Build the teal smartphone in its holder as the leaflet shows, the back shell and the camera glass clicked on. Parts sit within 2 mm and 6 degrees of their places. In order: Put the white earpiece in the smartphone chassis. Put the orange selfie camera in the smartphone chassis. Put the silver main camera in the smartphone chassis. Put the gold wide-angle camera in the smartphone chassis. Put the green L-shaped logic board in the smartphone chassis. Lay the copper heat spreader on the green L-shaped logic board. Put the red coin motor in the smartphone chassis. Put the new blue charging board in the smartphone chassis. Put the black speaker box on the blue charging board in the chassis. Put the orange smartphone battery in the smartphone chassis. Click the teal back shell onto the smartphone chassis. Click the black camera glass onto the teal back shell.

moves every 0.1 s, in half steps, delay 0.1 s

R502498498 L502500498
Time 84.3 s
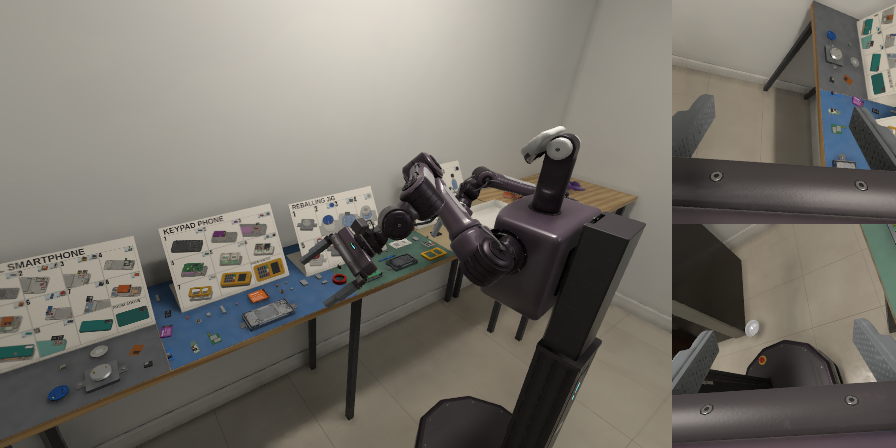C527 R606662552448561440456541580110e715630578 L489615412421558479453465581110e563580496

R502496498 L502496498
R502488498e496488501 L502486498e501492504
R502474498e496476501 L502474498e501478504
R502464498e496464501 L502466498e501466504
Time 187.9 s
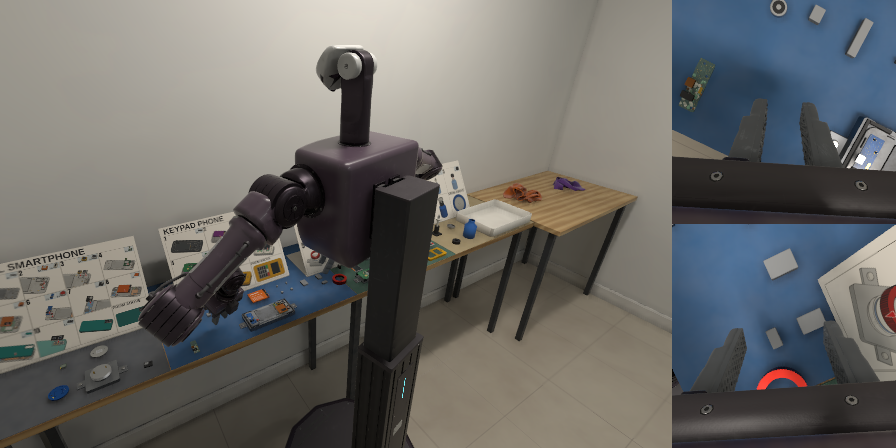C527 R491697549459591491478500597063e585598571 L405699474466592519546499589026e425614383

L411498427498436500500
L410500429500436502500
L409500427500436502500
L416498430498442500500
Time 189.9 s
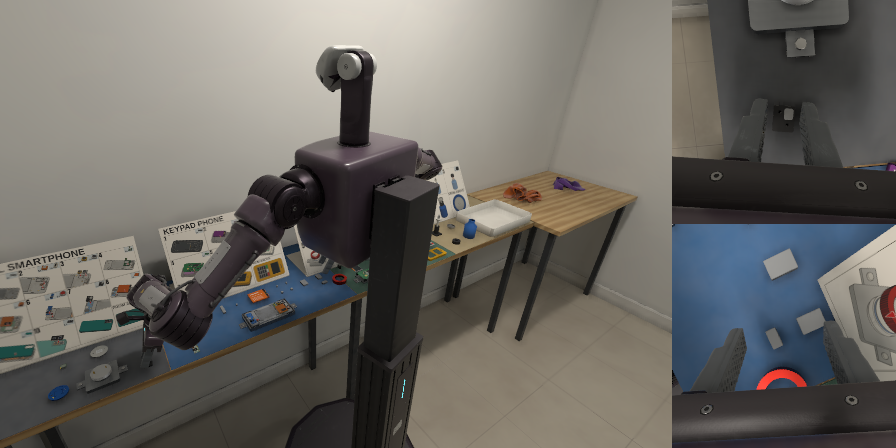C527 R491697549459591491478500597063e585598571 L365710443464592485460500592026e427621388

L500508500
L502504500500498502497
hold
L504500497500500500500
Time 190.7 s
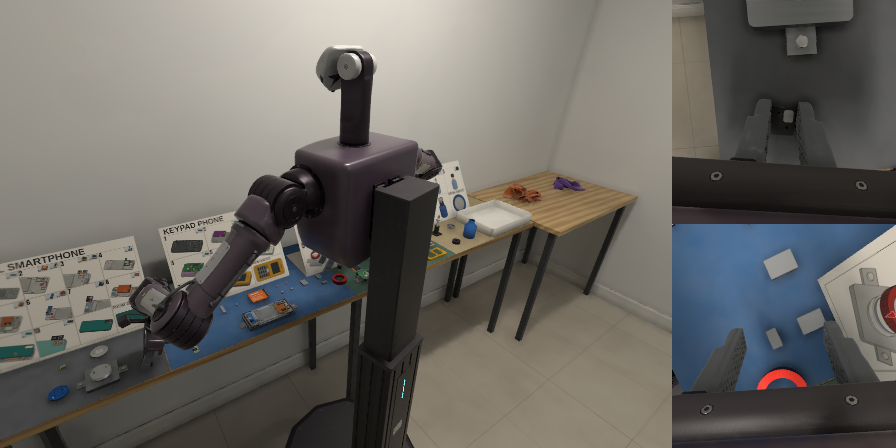C527 R491697549459591491478500597063e585598571 L365712443464592484459500591020e427621389

hold
L502498500500500500497
hold
L502496498
L502482498500502500500
L504464501500504500500
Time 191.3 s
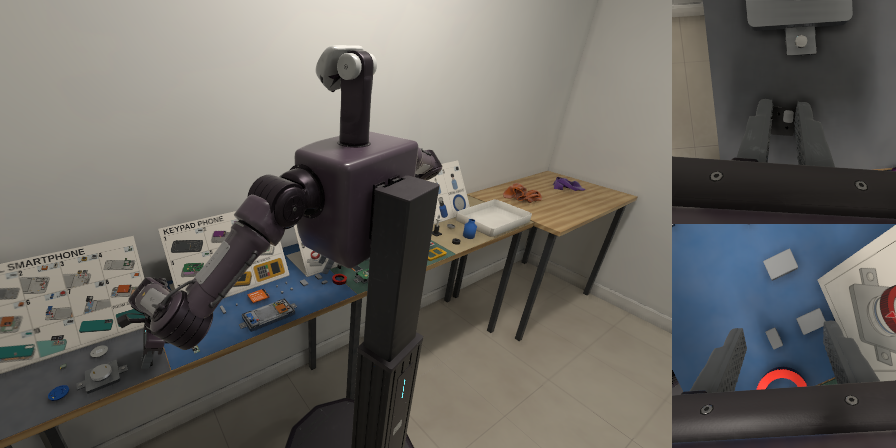C527 R491697549459591491478500597063e585598571 L365711443464592484459500591018e427621388

L512448508500512500500
L524442518500522500500
L552460541500534500500
L581484566500546500500
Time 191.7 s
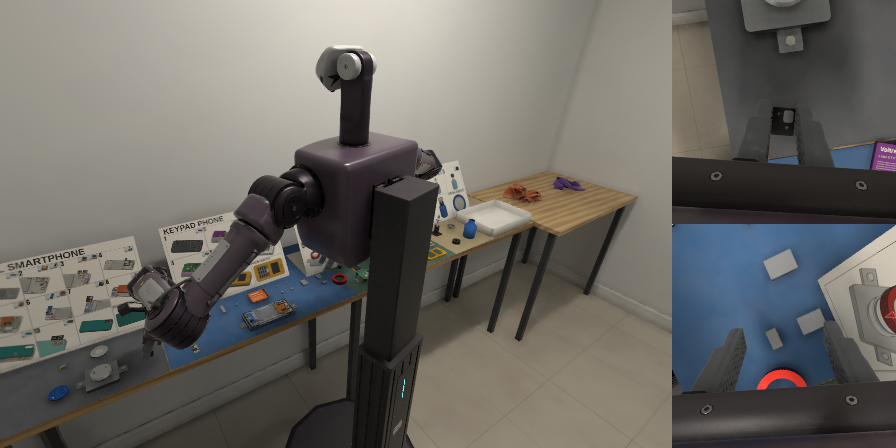C527 R491697549459591491478500597063e585598571 L368700446462592489471499596018e426616384

L596496578500556500500
L598498580500562500500
L598500578500564500500
L596500578500566500500
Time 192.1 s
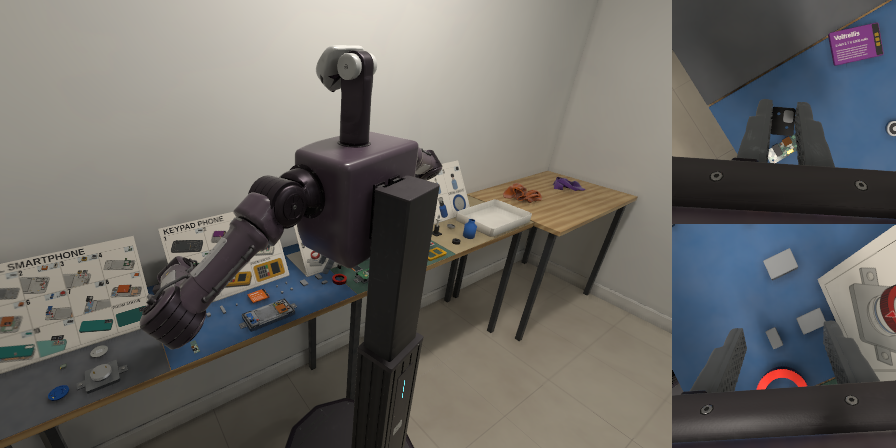C527 R491697549459591491478500597063e585598571 L389699463461592506515500599018e425614383

L595498576500566500500
L597498576502564500500
L595500572502558500500
L588500567502550500500e509534527
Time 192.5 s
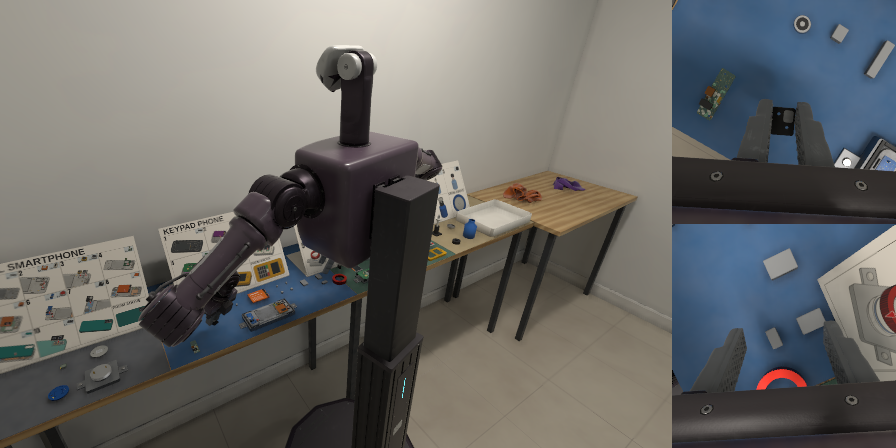C527 R491697549459591491478500597063e585598571 L411699480468592523560501580018e424617387

L576500559502540500500e511536528
L566502549500532500500e506530531
L549510536500522500500
L535522524500514498500
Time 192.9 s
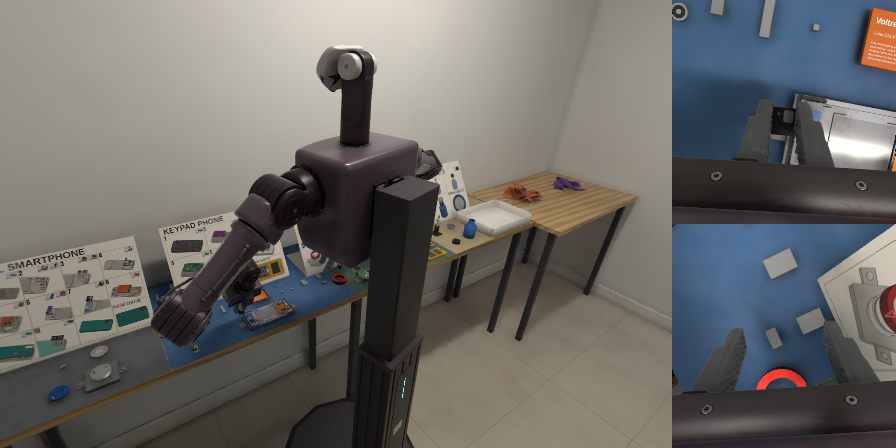C527 R491697549459591491478500597063e585598571 L427700493476592531580501559018e426624393

L518524511500508500500
L507522503502504500500
hold
hold
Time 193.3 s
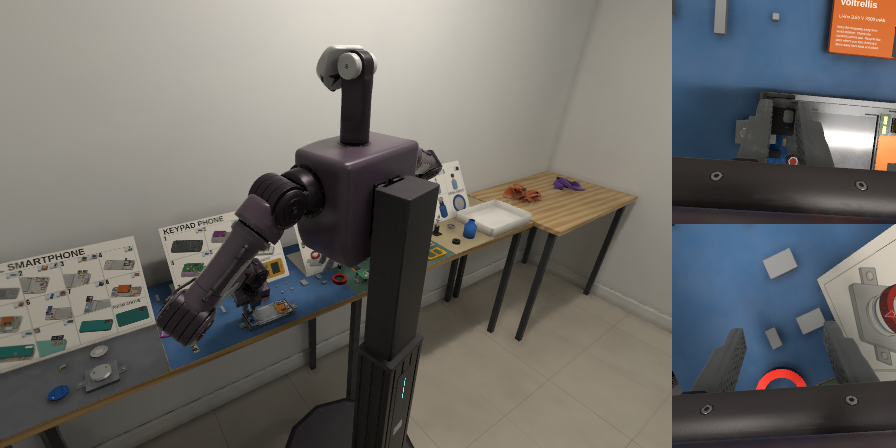C527 R491697549459591491478500597063e585598571 L430705495478592533583500555018e426625395

hold
L502500498
hold
L500504498
L500506498
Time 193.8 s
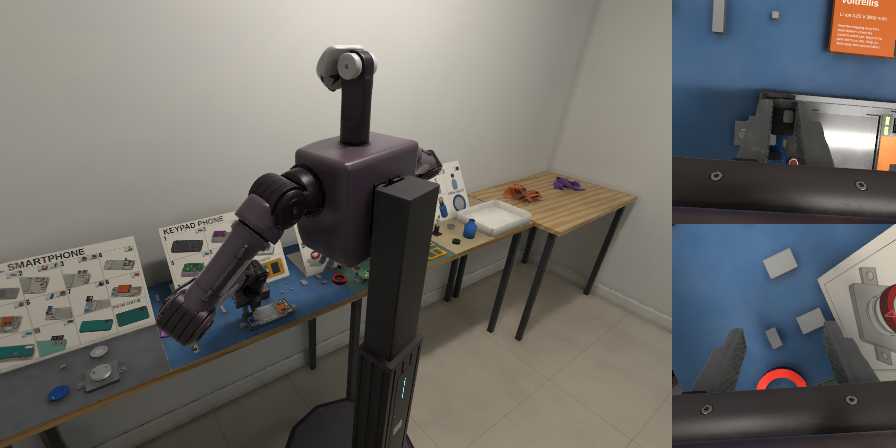C527 R492697549459591491478500597063e585598571 L430705495478592533583500555018e426625395

L502506500
L502506500
L500504498
L500502498
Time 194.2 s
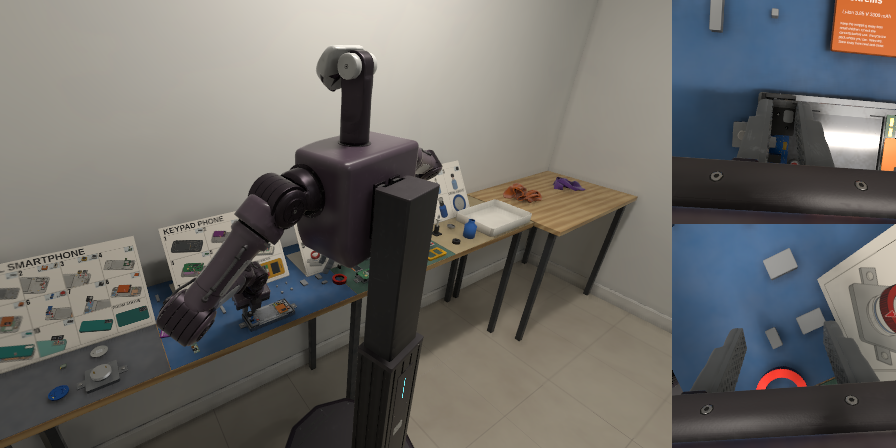C527 R491697549459591491478500597063e585598571 L430707495478592533583500555018e426625395

L502502498
hold
hold
L502502498500500500504
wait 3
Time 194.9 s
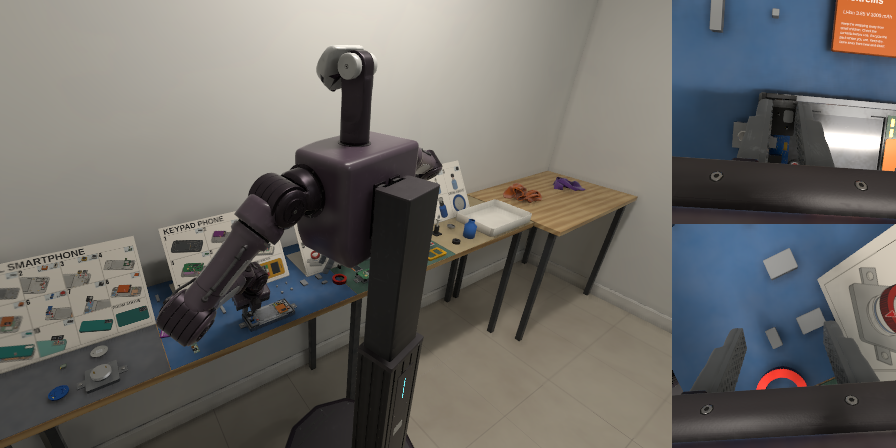C527 R491697549459591491478500597063e585598571 L430707495478592533583500555022e426625395

hold
hold
R493500495 L502492498
R477500488500498502500 L502476498
R458500479500494500500 L487464494500502500505
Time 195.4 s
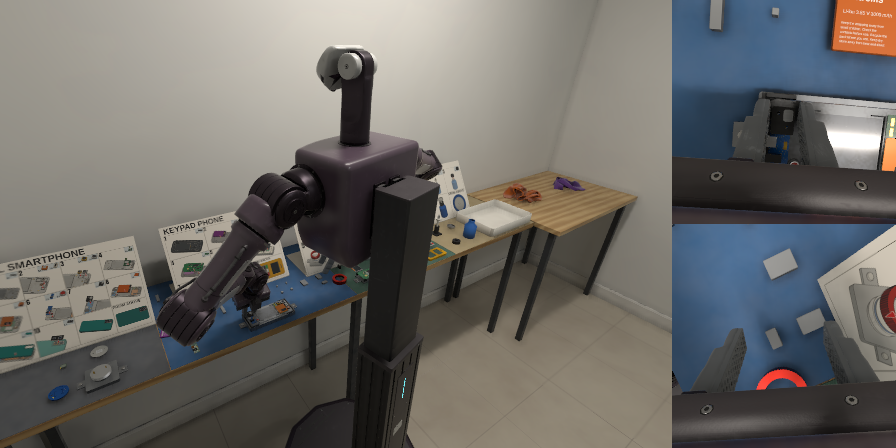C527 R490697549459591491477500597063e584600571 L430706495478592533583500555022e426625394

R439500468500492500500 L465464486500504500500
R419502460500488500500 L439472477500506500500
R404504453500484500500 L412484465502508500500
R393502449500480500500 L395492458502510500500
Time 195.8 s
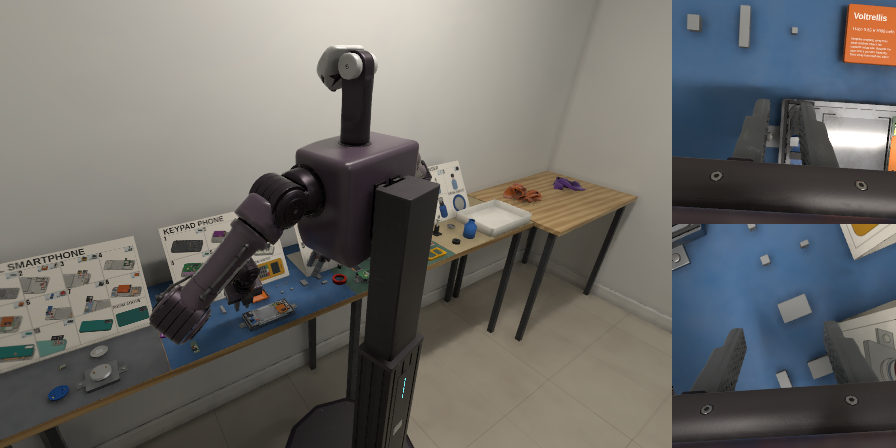C527 R475698542459590487470500595063e570613571 L420699492479592534585500552027e422617390

R388502445500478500500 L388494458502512502500
R393502447502478500500 L395494460502512502500
R402502451502480500500 L404494463502512502500
R413502457500484500500 L415494467502510502500
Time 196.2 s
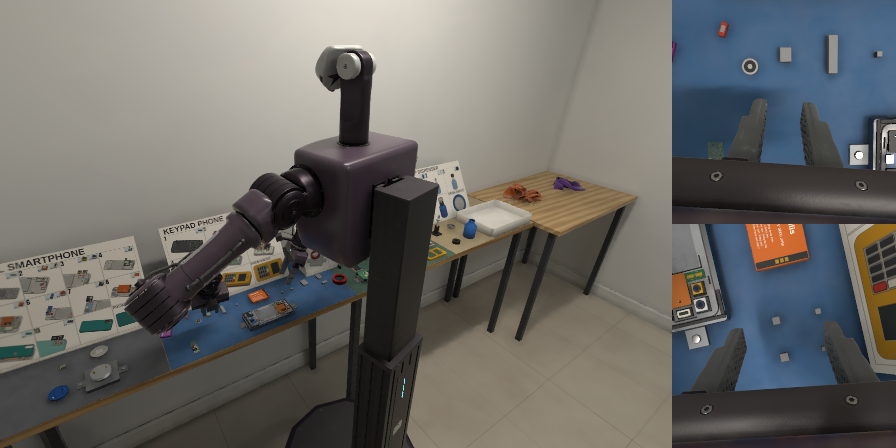C527 R450699530462591481454500589063e544624568 L396698483482591537590500544027e417607386

R426502461500488500500 L427494471500508502500
R442506470500492500500 L441494476
R458514479500494502500 L452494480500502500500
R473520489500496502500 L465494486502502500500
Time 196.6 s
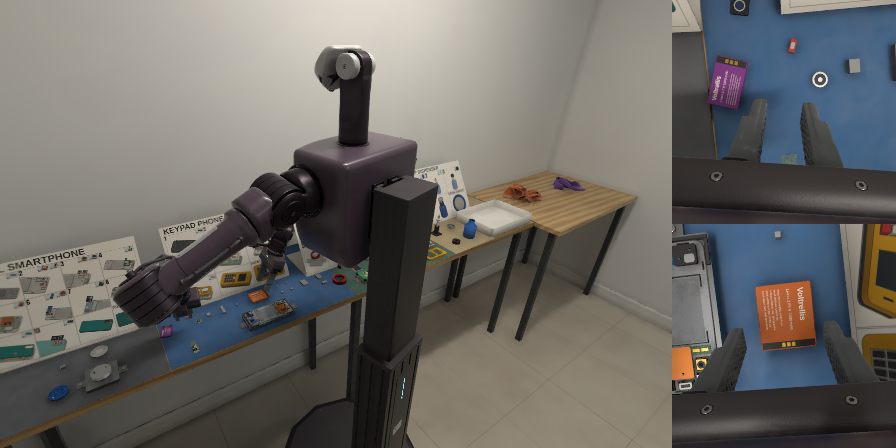C527 R434700523465591478447500585063e529626563 L380697477483591538592500540027e416603385

R491522496 L476496490
R500516500 L487498494
hold
R504500499 L502498500
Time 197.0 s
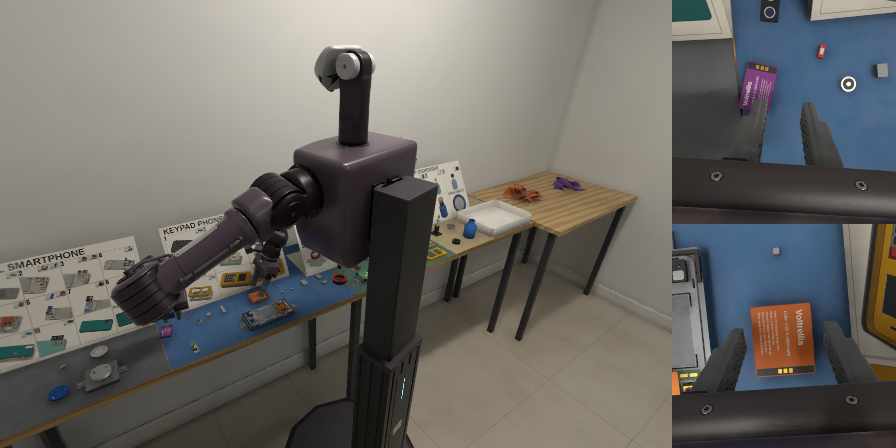C527 R431705522465591478446500584063e527627562 L375697475484591539592499539027e415603385

hold
hold
R504506497
R503514495
R501518496
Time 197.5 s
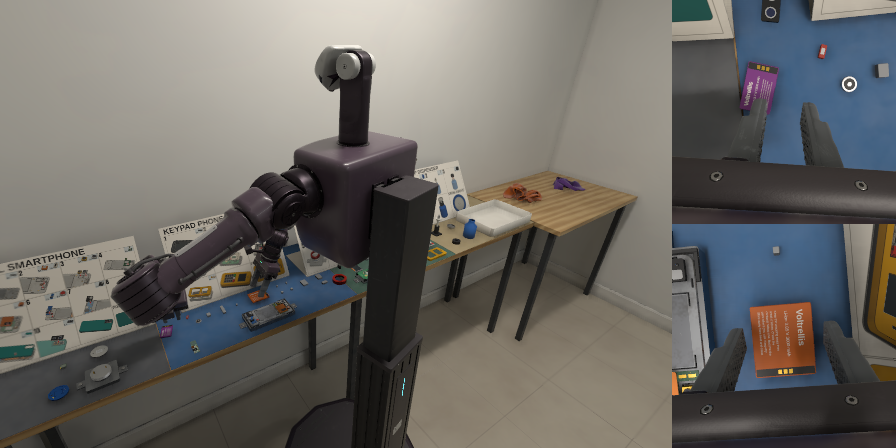C527 R432706521465591478446500584063e527627561 L375697475484591539592500539027e415603385

R502518498
R502512500
R502506500
hold
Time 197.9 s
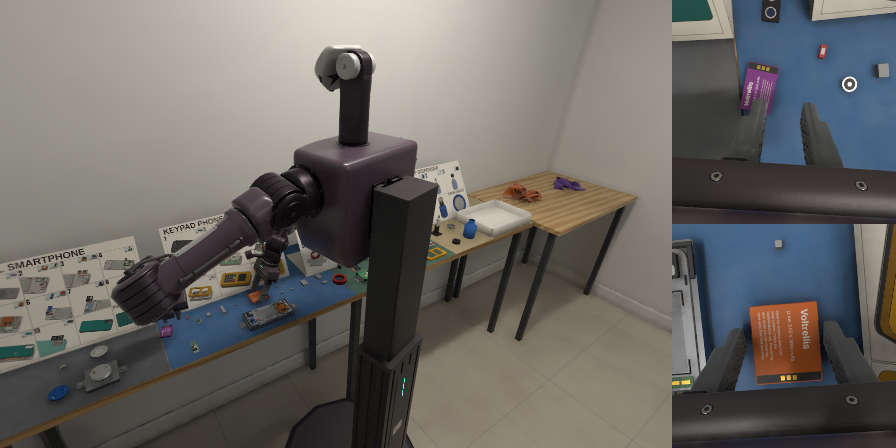C527 R431709521464591477446500584063e526628560 L375697475484591539592500539027e415603385

hold
R502498502498500500496
hold
hold
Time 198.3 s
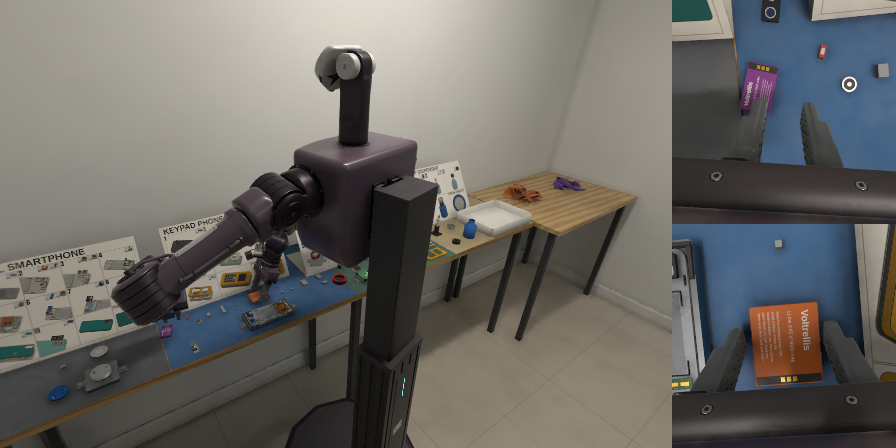C527 R432710521464591477446500584063e526628560 L375697475484591539592500539027e415603385

R502498500500500500496
hold
R502498500500500500496
hold
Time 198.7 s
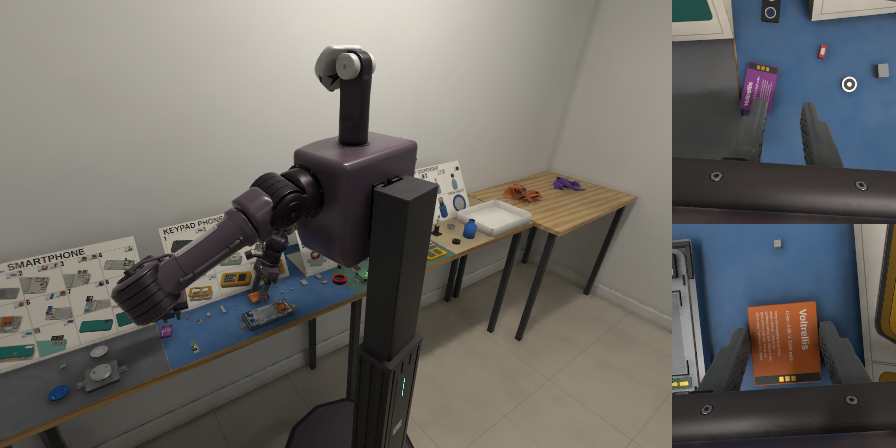C527 R432710521465591477446501584055e526628560 L375697475484591539592500539027e415603385

hold
R502496500
R502482500
R504466497
R512456486
R520454466
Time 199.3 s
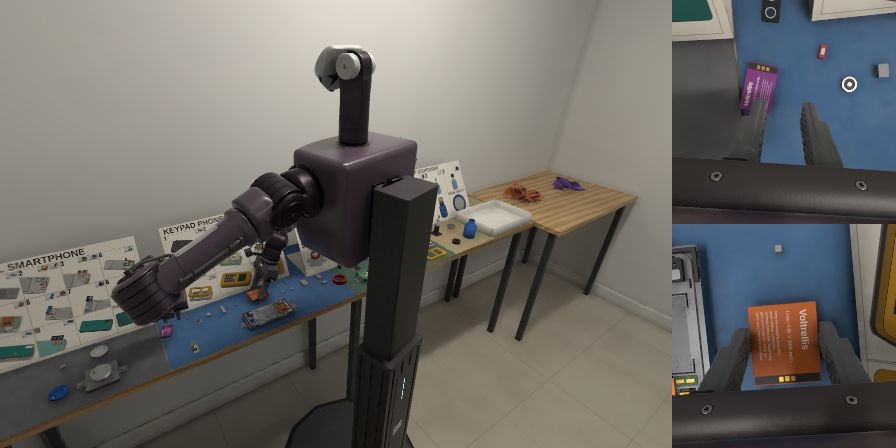C527 R432705520464591477446500584055e527627562 L375697475484591539592500539027e415603385

R530468440e508512490
R538488420500498500500e511522480
R538498420
R534504431
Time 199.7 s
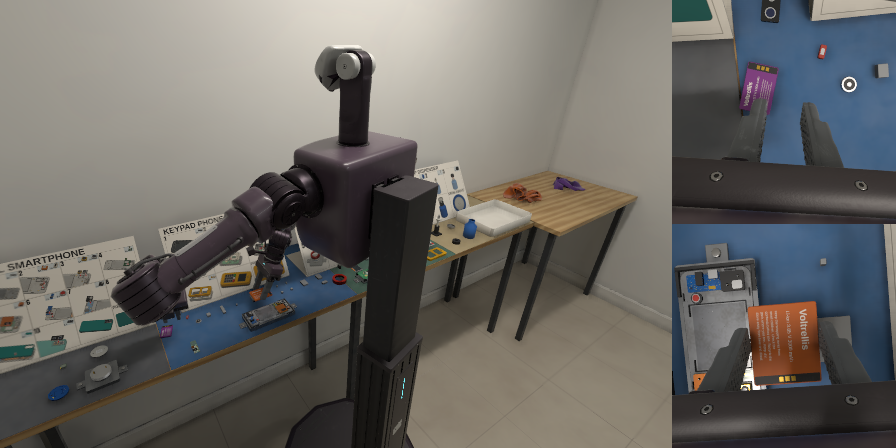C527 R438700506465591477445500584055e530630559 L375697475484591539592500539027e415603385

R525514449
R518522466
R511522484
R505518495
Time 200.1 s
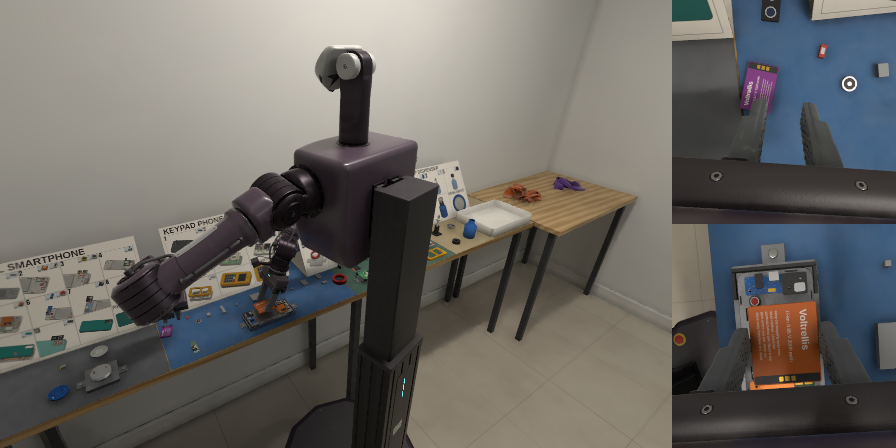C527 R443703496465591476445500584055e531633556 L375697475484591539592500539027e415603385

R502510500
hold
hold
R504502499
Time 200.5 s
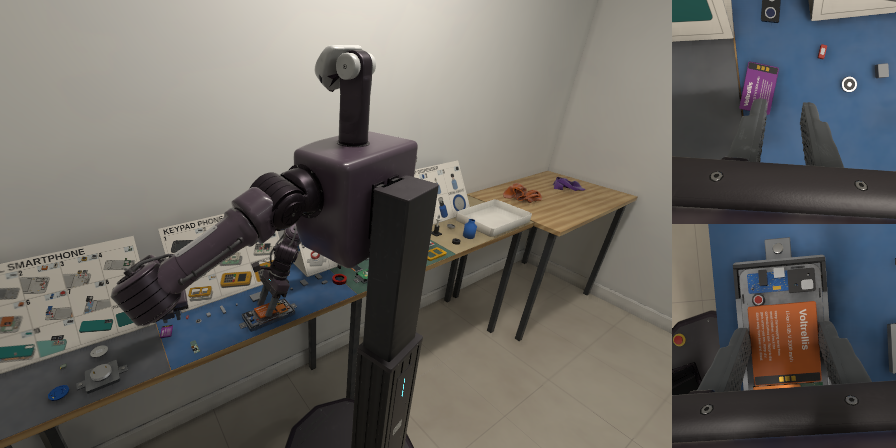C527 R443705496465591476445500584055e531633556 L375697475484591539592500539027e415603385

R504508501500502500500
R504508501
R504506501
R502506500
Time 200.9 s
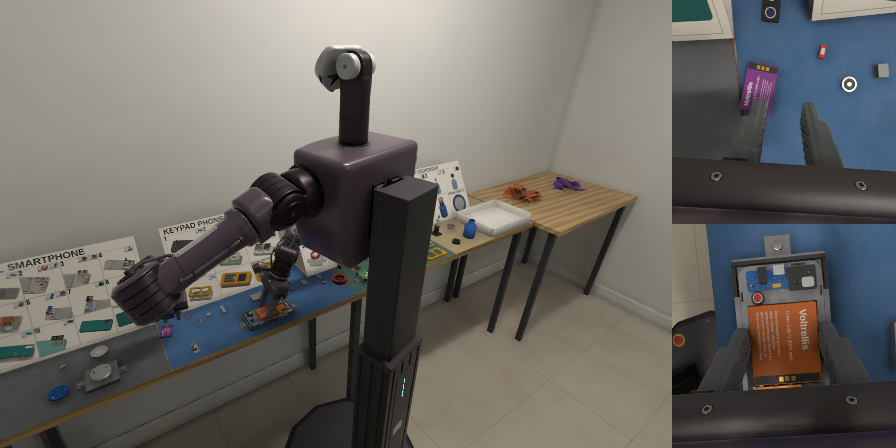C527 R443707496465591477446501584055e531633556 L375697475484591539592500539027e415603385

R502504500
hold
hold
R504502499500500500514
R504502499500500500504
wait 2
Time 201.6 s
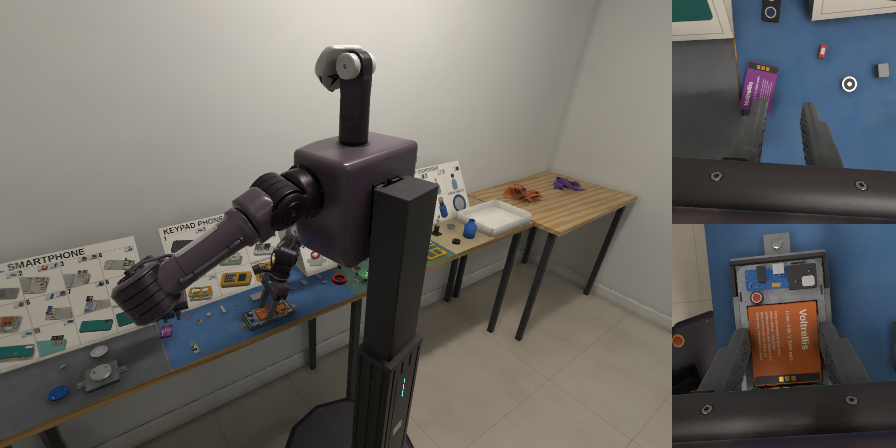C527 R443708496465591477446500584055e531633555 L375697475484591539592500539027e415603385

hold
hold
R502490502
R502470502500502500500
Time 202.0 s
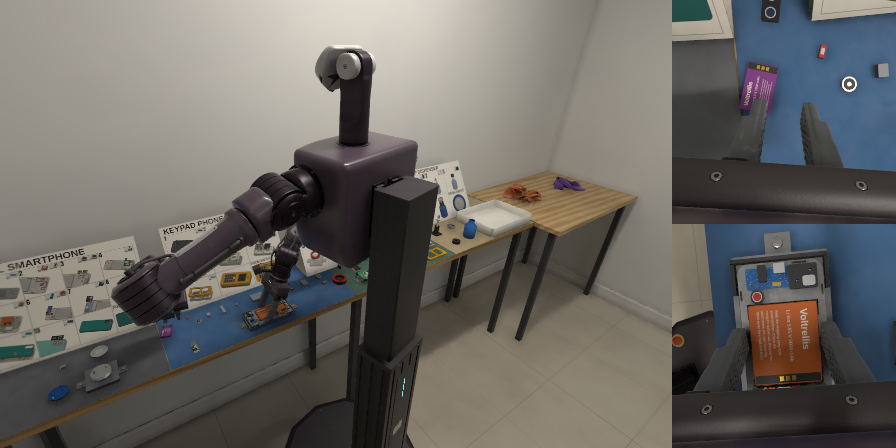C527 R443707496465591477446500584059e531633556 L375697475484591539592500539027e415603385

R512458512500508502520
R534462528500516500500
R556476551500526500500
R576488571500536500500e597482531
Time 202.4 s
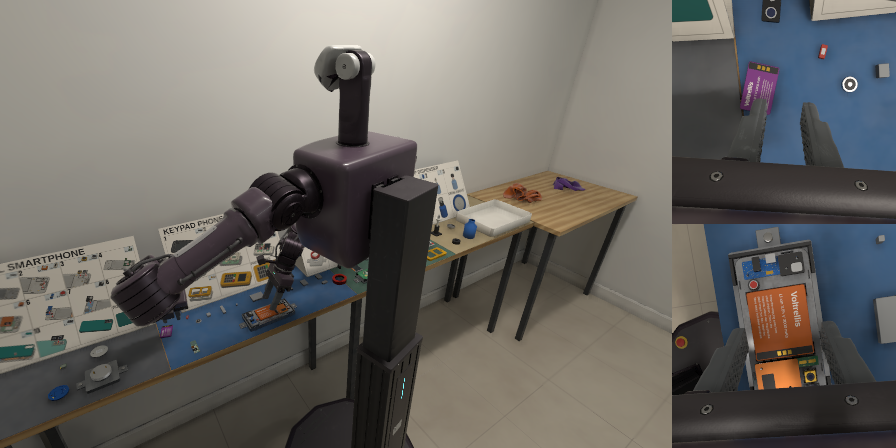C527 R450700502462591482457500590071e540631560 L375697475484591539592499539027e415603385

R589498583500544500500
R592500589500552502500
R594500589500558502500
R596500588500560500500
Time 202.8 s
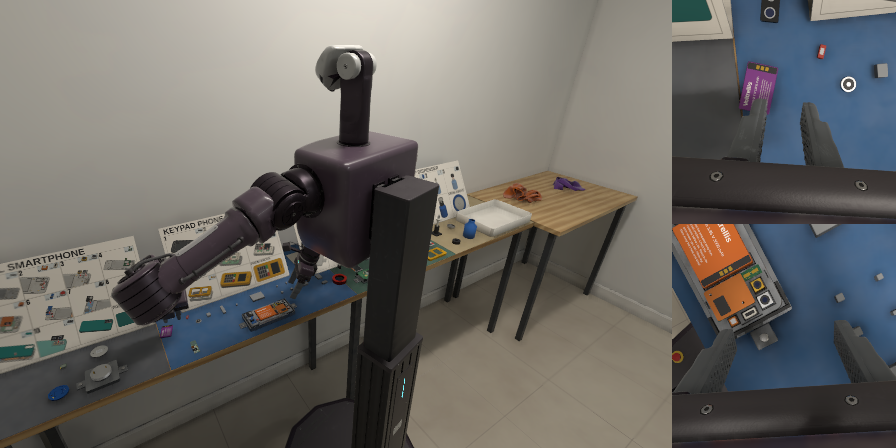C527 R470699521457590497494500600079e565622566 L375697475484591539592500539027e415603385

R596500590500562500500
R596500590500564500500
R596502590500562500500
R596500590502560500500
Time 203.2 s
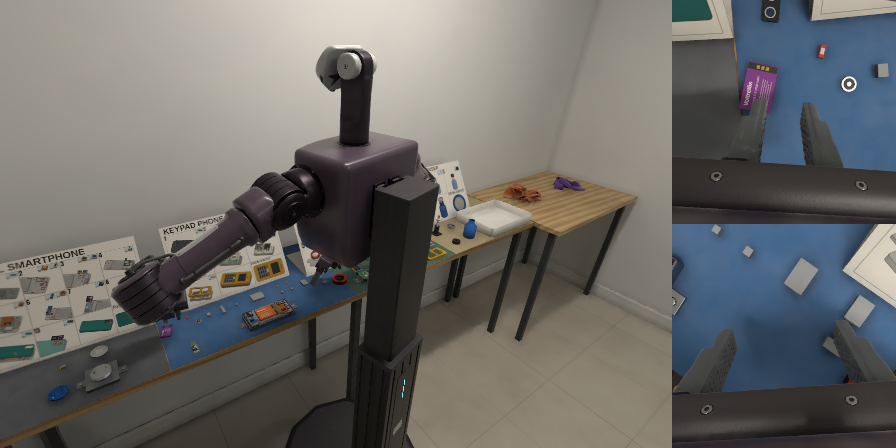C527 R491699541461591517541501591079e583607568 L375697475484591539592500539027e415603385

R596500590502558500500
R596500588502554500500
R598500588500548500500
R597500586500542500500
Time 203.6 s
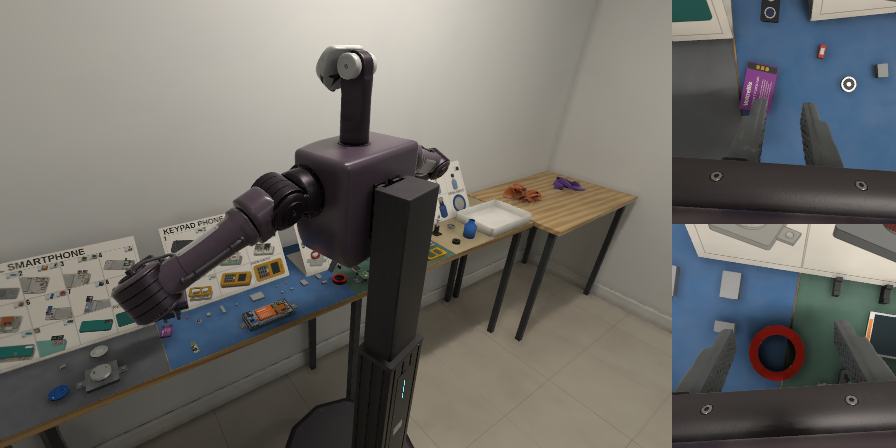C527 R512699561472591531575500567079e593591568 L375697475484591539592500539027e415603386

R595500586502530500500
R595500584502516500500
R594500582500506500500
R594500582
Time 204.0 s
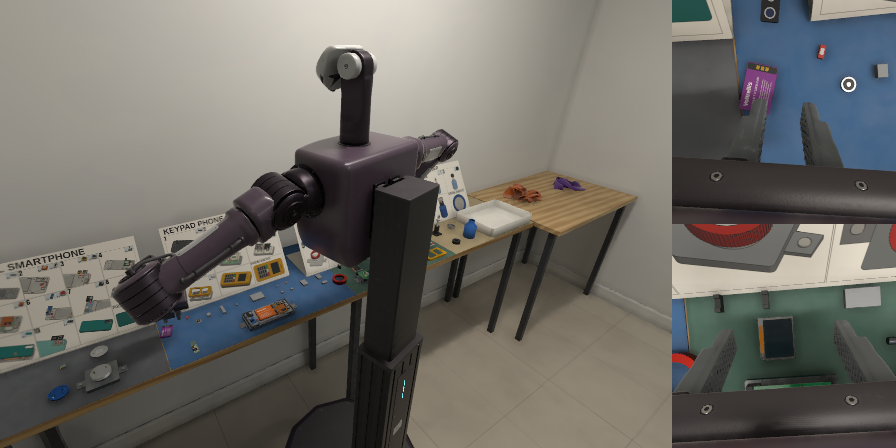C527 R533699580477591536584500554079e596575567 L375697475484591539592500539027e415603386

R592498583
R592498583
R592500583
R592500583
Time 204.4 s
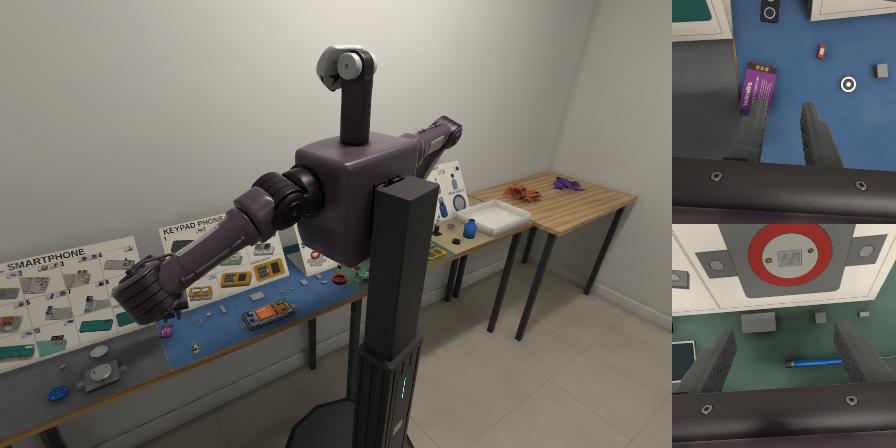C527 R553700599476591535584501555079e597566566 L375697475484591539592500539027e415603386

R594498582
R594498582
R592498583
R591498583
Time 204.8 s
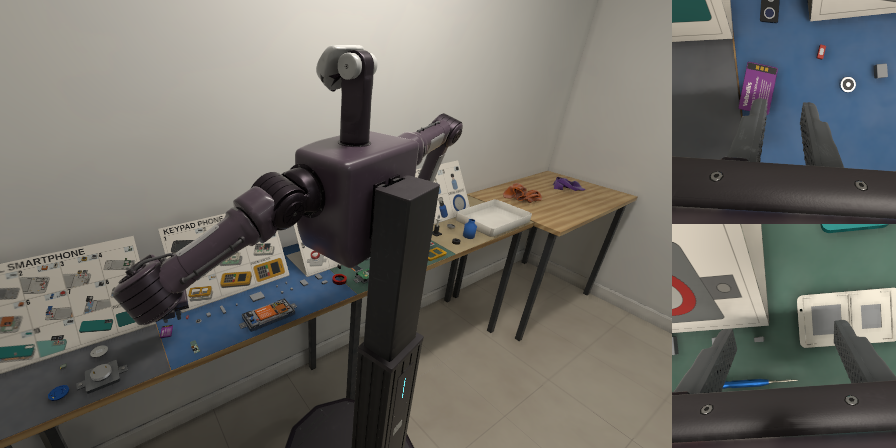C527 R574699618476591535584501555079e597566566 L375697475484591539592500539027e415603386

R581500587
R562498596
R525498605
R481498609
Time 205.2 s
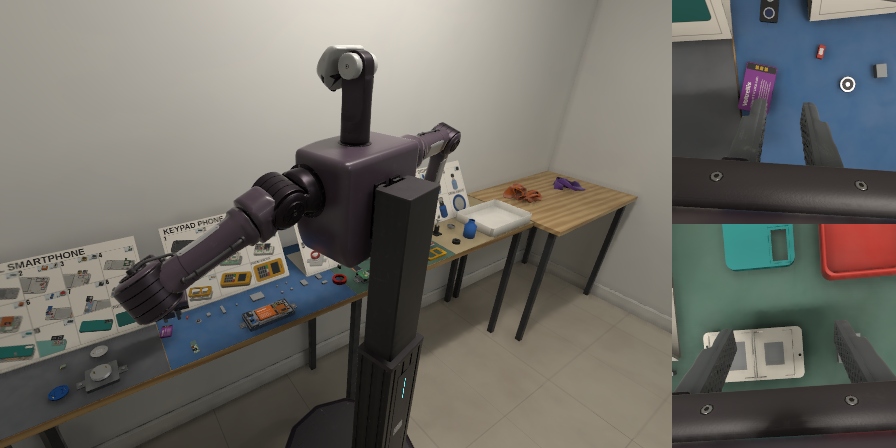C527 R587700640476591535584501555079e596576568 L375697475484591539592500539027e415603386

R450496605
R438496593
R431496570
R428496542
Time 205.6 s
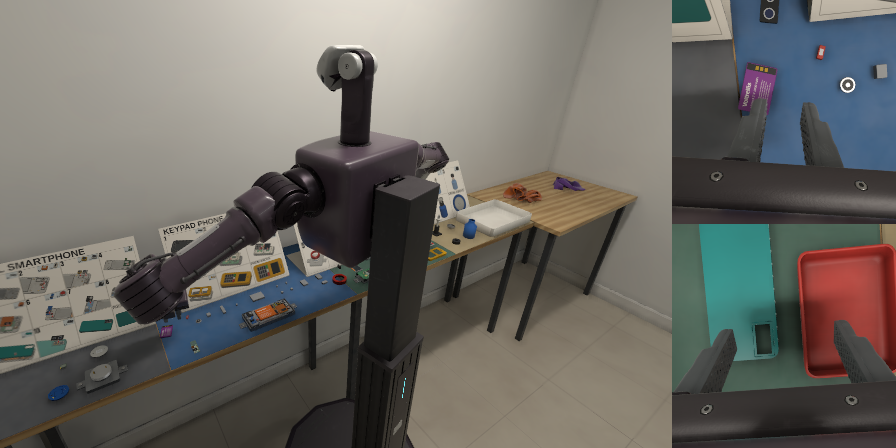C527 R574700660476591535584501555079e587594572 L375697476484591539592500539027e415603386

R440504515
R456518494
R473526487
R490528492
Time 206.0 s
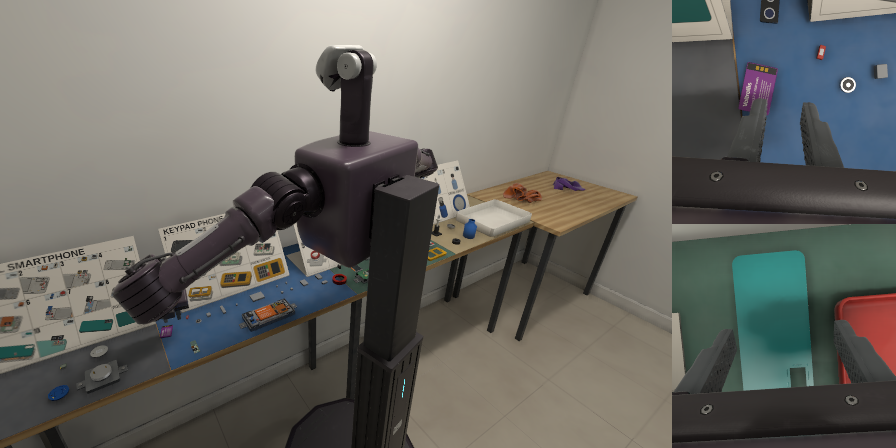C527 R564703661477591535584500555079e582598573 L375697475484591539592500539027e415603385

R499522496
R500508498
hold
hold
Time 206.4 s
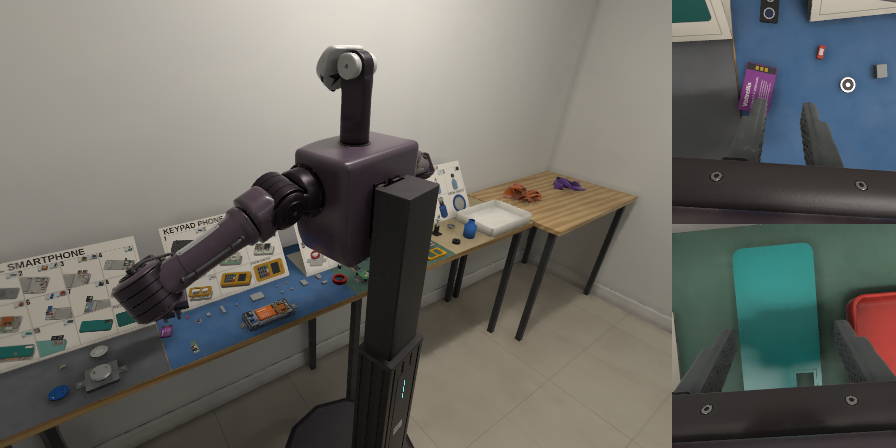C527 R563707661477591535584500555079e580600573 L375697476484591539592500539027e415603385

hold
hold
hold
R497496496
hold
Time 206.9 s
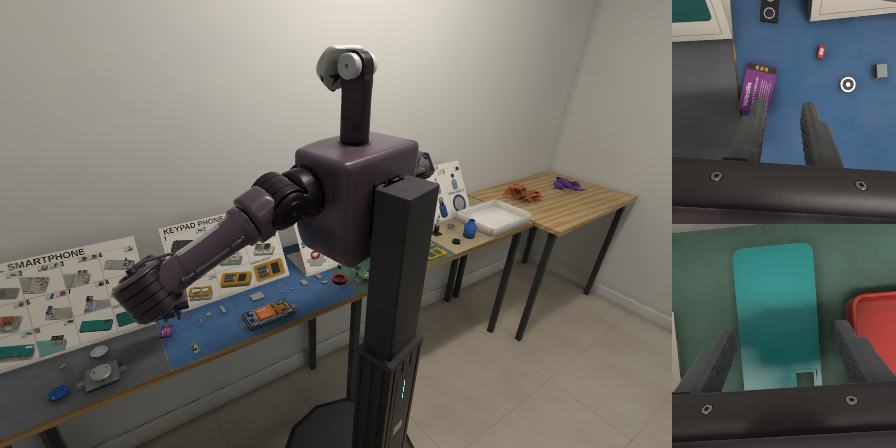C527 R563707661477591535584500555079e580600573 L375697475484591539592500539027e415603385

hold
hold
R501506492
R500514488
R498518490
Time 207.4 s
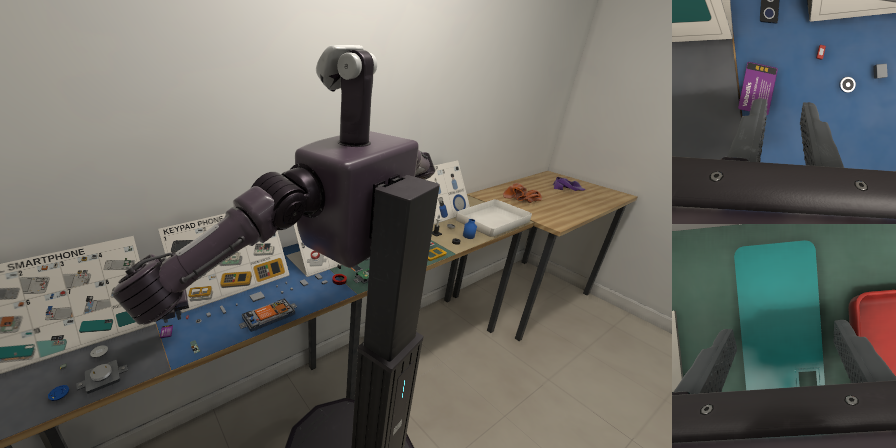C527 R563708660477591535584500555079e580601573 L375697475484591539592500539027e415603385

R501516494
R499512496
R500506498
R500502498
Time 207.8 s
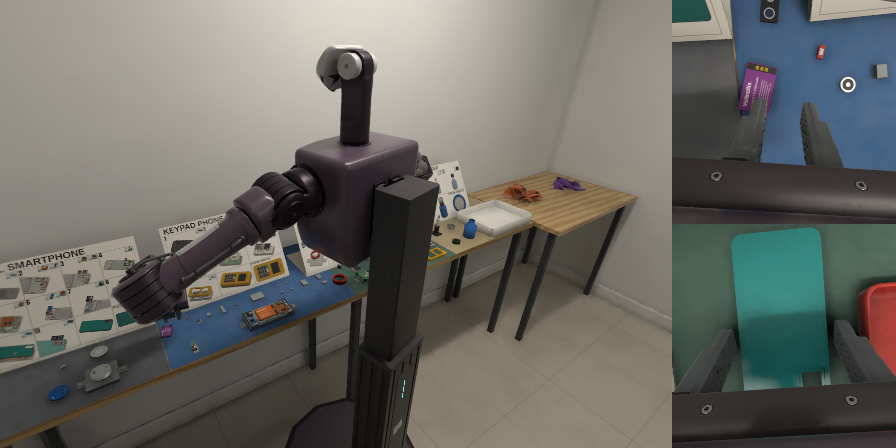C527 R563711660477591535584500555079e578603573 L375697475484591539592500539027e415603385

hold
hold
R499496496500500500495
hold
hold
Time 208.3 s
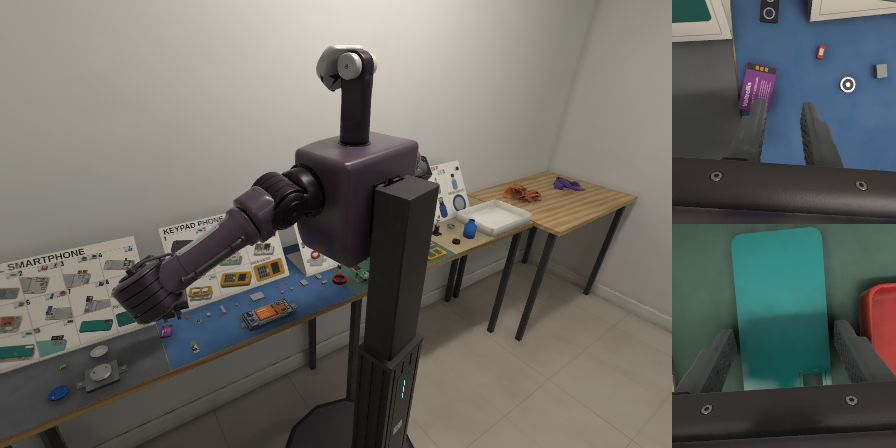C527 R563712660477591535584500555079e578603573 L375697475484591539592500539027e415603385

hold
R502498498500500500495
hold
R499498496500500500495
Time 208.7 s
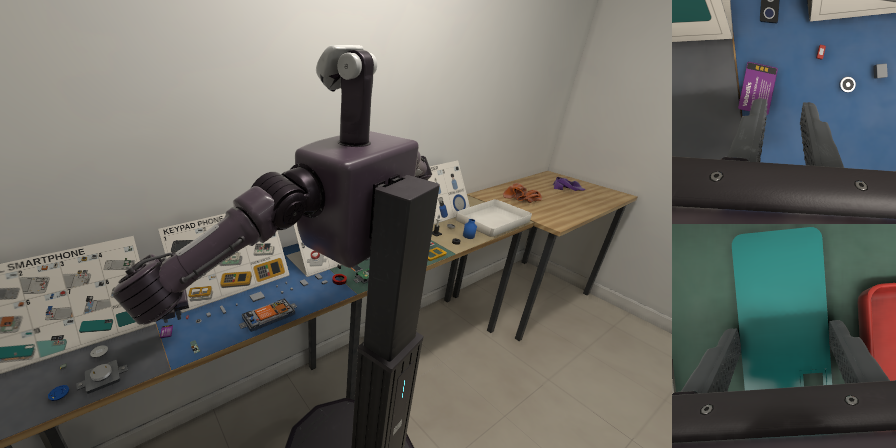C527 R563712660477591535584500555072e578604573 L375697475484591539592500539027e415603385

hold
hold
R502490498
R502484498
R502478498
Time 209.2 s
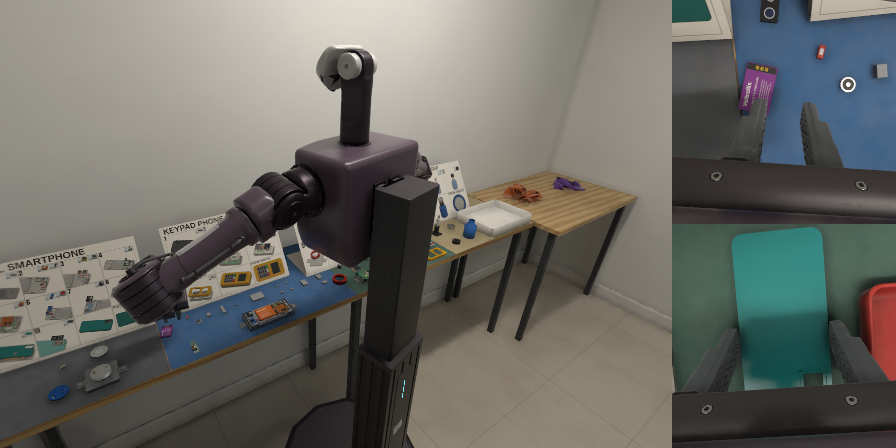C527 R563711660477591535584500555071e579602573 L375697475484591539592500539027e415603385

R499476496
R499482496
hold
hold
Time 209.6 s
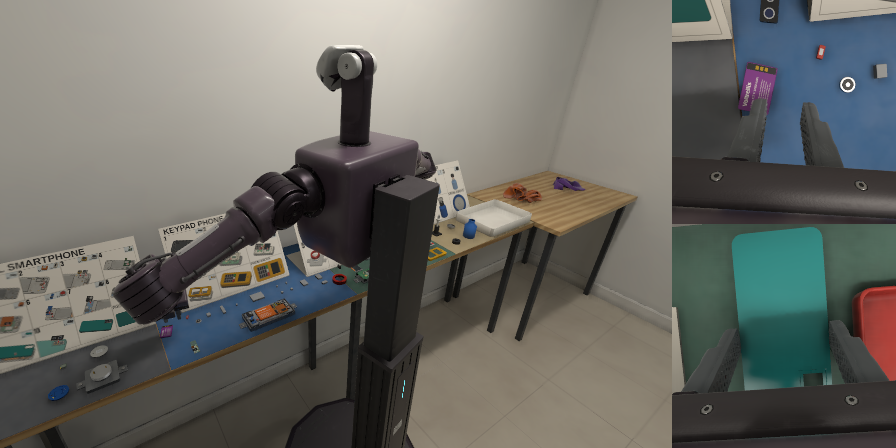C527 R563707660477591535584500555071e581600573 L375697475484591539592500539027e415603385

hold
hold
R501476496
R506458491502498500500
R522458467502494500500
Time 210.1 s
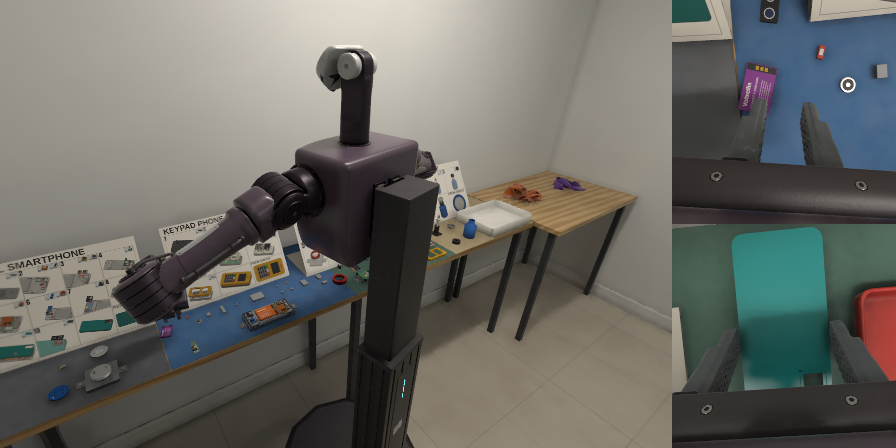C527 R563704660477591536584500555071e585595572 L375697476484591539592500539027e415603385

R538472440500492500500
R553484415500488500500
R562494397500484500500
R567498388498480502500
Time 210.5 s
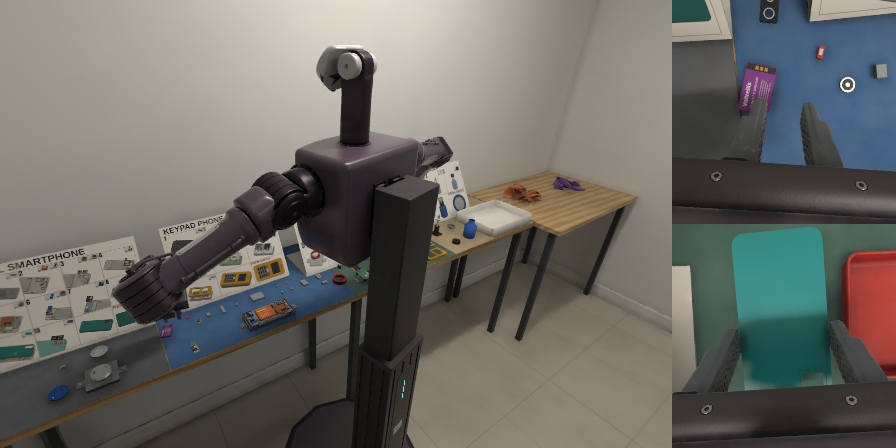C527 R573699645475591534579499561071e595578568 L375697475484591539592500539027e415603385

R569498388498480502500
R569498388500478500500e512458488
R564498386500476500500e506468491
R534500386500476502500e499474496
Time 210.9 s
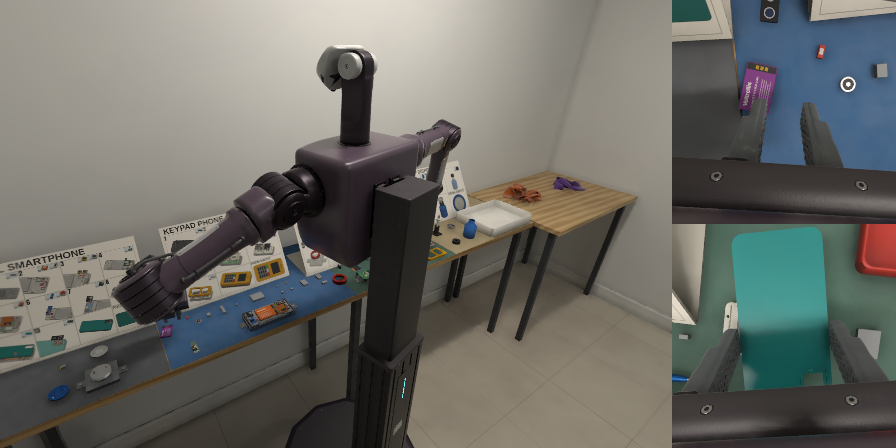C527 R587699621470591529569499573071e597567566 L375697475484591539592500539027e415603386

R499502384500474500500e498478498
R445498402500474500500e498478498
R408498417498472500500e498480498
R391500425498470500500
